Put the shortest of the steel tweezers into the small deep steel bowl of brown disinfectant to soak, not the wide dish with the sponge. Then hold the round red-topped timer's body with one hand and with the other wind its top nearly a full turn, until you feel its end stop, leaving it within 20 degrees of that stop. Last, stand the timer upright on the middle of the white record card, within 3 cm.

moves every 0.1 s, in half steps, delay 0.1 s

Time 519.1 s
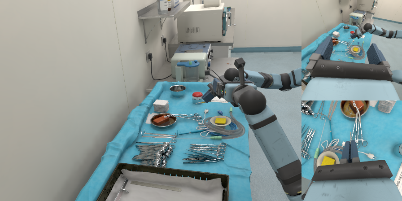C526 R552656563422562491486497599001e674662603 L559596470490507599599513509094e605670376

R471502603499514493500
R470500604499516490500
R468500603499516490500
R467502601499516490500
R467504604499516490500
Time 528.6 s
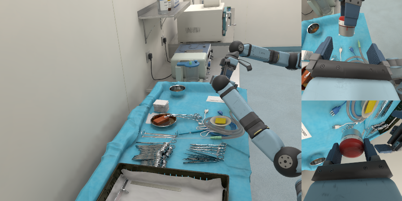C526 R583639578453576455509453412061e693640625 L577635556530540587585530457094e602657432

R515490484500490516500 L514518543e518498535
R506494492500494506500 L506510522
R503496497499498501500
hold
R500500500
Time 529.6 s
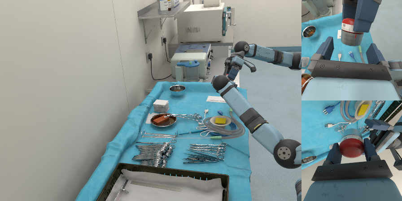C526 R586637575449571451520454413061e698641626 L580640565530541586584530456089e606656440

L514520543
L514522543500500500495
L512516532
L506510519
hold
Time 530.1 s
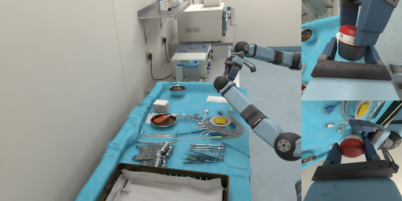C526 R586637575449571451520454413061e698641626 L583644575531541586584530456074e609654447

hold
L501500499500500500460
L500500500500500500460
L501500501500500500490
L500500500500500500490
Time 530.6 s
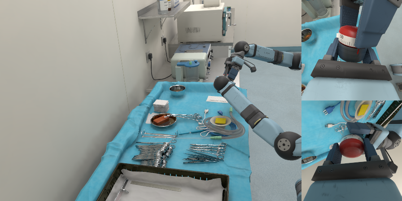C526 R586637575449571451520454413061e698641626 L583645575531541586584530456061e609653448

L500500500500500500490
hold
R500498500497502500500 L501500501
R500498500488518489500 L501500501501498501500
R500498500473536476500 L501500501503496503500
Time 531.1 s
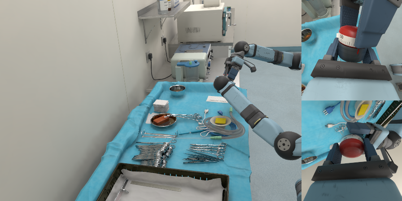C526 R586637575449571451517452414061e698641626 L583645576531541586584530456061e609653448

R500500500461554462500 L500500500503494503500
R499500499450568453500 L500500500504494504500
R499500499448574450500 L499500501505492506500
R500498500448576450500 L499498501507492505500
R500498500446576449500 L500498500507494505500
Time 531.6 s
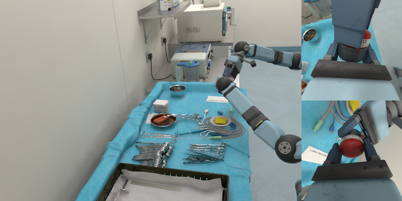C526 R586637575450571451450429450061e698641626 L583645576524538589585535462061e610656447

R500498500445574450500 L500498500504492504500
R500500500445574450500 L499500501504492504500
R500500500446576449500 L499500501507494505500
R499498499446576449500 L500500500507494505500
R500498500445574450500 L500498500507492505500
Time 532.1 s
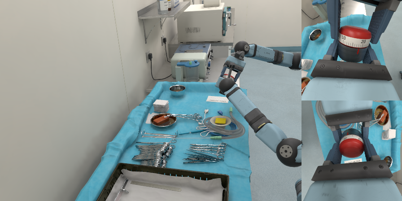C526 R586637575449571451414463534061e698641626 L583644576517535592586541469061e610658445

R500498500445574450500 L500498500505492503500
R500498500446576449500 L499500501505494503500e510514499
R497500500446576449500 L499500501505494506500
R500500500445576450500 L499500501505492506500
R500498500446574449500 L500498500505492506500
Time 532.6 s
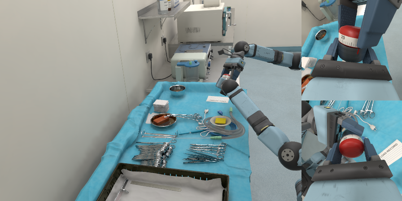C526 R586637575449571451460531586061e698641626 L582644576509531595586546477061e612661444

R500498500446574449500 L500498500505492503500
R499500499446576449500 L500500500505494503500
R499500499446576449500e499510496 L499500501505494506500
R500498500445574450500 L499498501505492506500
R500498500445574450500 L500500500505492506500
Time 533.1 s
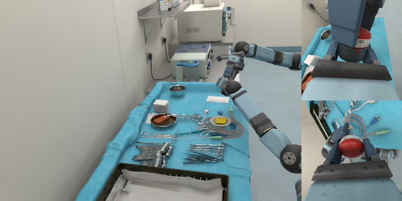C526 R586637575449571451543570557061e698641626 L582644576501527596585551485061e613664443

R500498500446574449500 L500500500507494505500
R499498499445574447500 L500500500507494505500
R500498500444574448500 L499498501505494506500
R500498500445574450500 L500498500505494506500
R500498500448572450500 L500500500505494503500
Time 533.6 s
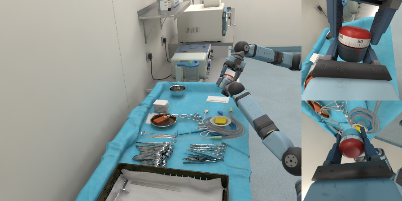C526 R586637575449571451586543474061e698642625 L582644576494522597583555493061e615666442

R499498499452566455500 L500500500505494503500
R500498500458556462500 L500500500504494504500
R500498500466546471500 L501500501503496503500
R500498500476532479500 L500500500503498503500
R499498499485520486500 L500500500
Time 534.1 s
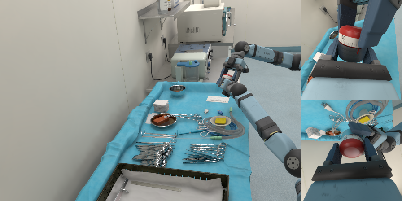C526 R586637575449571451564493424061e698642625 L581644576489519598581558498061e617669442

R500498500491512492500 L500500500501498501500
hold
hold
L497498500
hold
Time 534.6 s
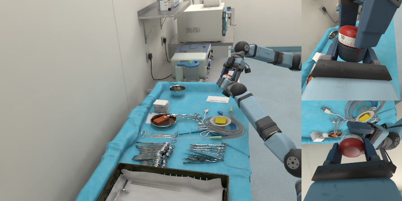C526 R586637575449571451560488421060e698642625 L582644576489520598582557497061e617669442

hold
R500500500496506496500 L499498501503496503518
hold
L499498499
hold
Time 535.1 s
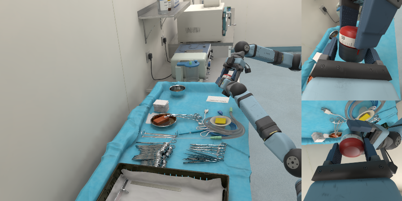C526 R586637575449571451558486420060e698642625 L581644576489519597582558498079e617668442

R500498500
hold
R500498500501498501500 L502498490501500501505
L505494469
R501502504503500497500 L509490444500500500507
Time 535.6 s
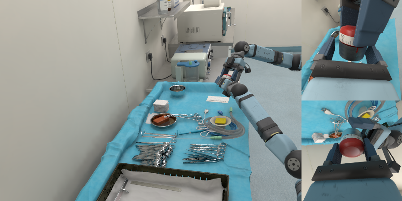C526 R586637575449571451558486420060e698642625 L582643574488518598581559499084e618670441

R499508514507500493500 L516484424
R497516527513500488500 L522482416500500500503
R496524541520500480500 L529480415
R495530552524500476500 L535478418
R495532555526500475500 L540476422e516532449
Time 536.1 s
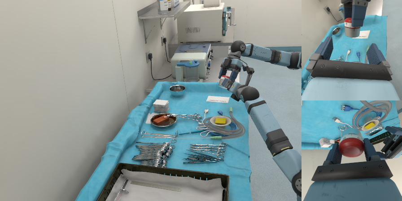C526 R585642583459582460557489418060e695639626 L588638553487518598581559500094e618678426

R495530555524500473500 L541478429
R495530555524500473500 L536482441
R494530556526500475500 L525486456
R494530556527500473500 L516490473
R495530555526500475500 L509494486
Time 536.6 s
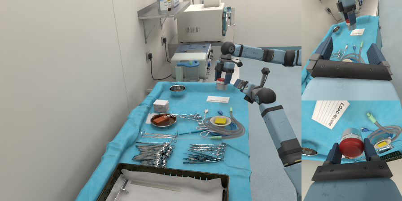C526 R584651599482597482555495416060e688634625 L597633536487518598581559500094e621685414

R495534552523500477500
R496544547519500483500
R495556537513500488500
R497560527507500493500
R497552518 L501500499
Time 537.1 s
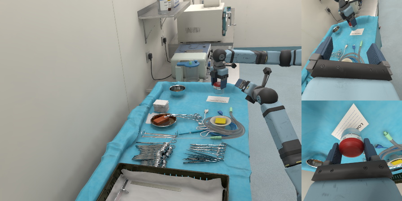C526 R582664611500600499554499416060e681633623 L597633535487518598581559500094e621685413

R498532510
R500512503
L500500500
hold
hold
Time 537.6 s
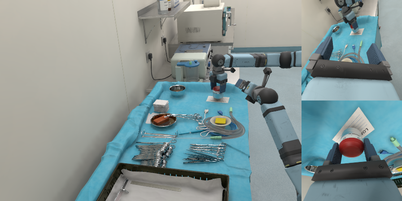C526 R582670613500600500554500416060e681635622 L597633535487518598581559500094e621685413

R500502500
R500506500
R500514500
R500518500
R501516499
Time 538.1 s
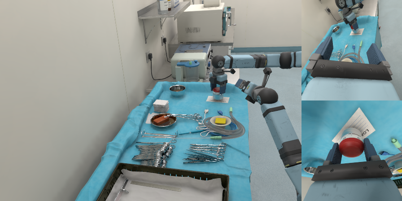C526 R582672613500600500554500416060e682636622 L597633535487518598581559500094e621685413

R500510500500500500518
R500504500
hold
R500502500
hold
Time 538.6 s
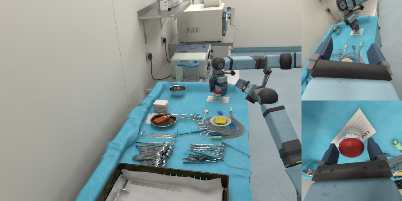C526 R582674613500600500554500416078e682637622 L597633535487518598581559500094e621685413

hold
R500480500500500500505
R500460500500500500514
R506440498503498503500
R513430491505494506500
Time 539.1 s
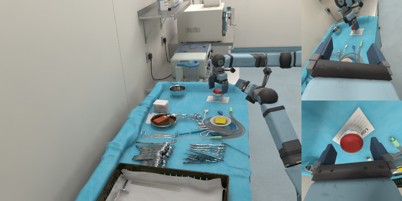C526 R582668613500600500554500416092e681635622 L597633535488518598581559500094e621685413

R526436485508488512500
R538450480510484518500
R544462477513482521500
R544464474516482521500
R547464472517482519500
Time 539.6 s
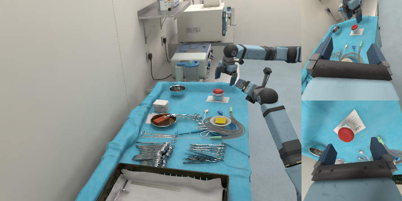C526 R592653608484598509564518425092e692630628 L597633535488518598581559500094e621685413

R546466473517482519500
R541468477516484518500
R535474479513486515500
R525482486509490510500
R513490494505496506500
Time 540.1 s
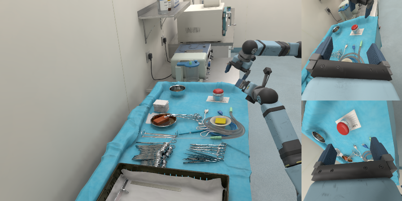C526 R603645601465591520569540440092e707626632 L597633535488518598581559500094e621685413

R504496496501498501500
hold
hold
hold
hold
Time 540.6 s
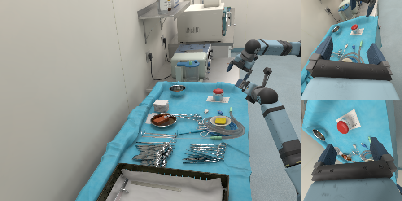C526 R604644600463591521569542441092e709625633 L597633535488518598581559500094e621685413

hold
hold
hold
hold
hold
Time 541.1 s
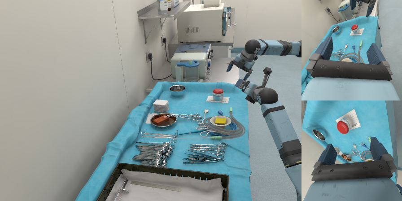C526 R604644600464591521569541441092e709625633 L597633535488518598581559500094e621685413

hold
hold
hold
hold
hold
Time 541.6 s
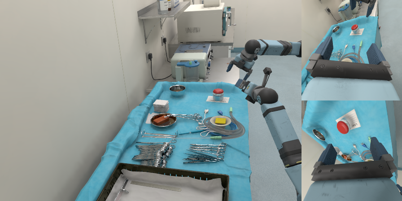C526 R604644600464591521569541441092e709625633 L597633535488518598581559500094e621685413

done
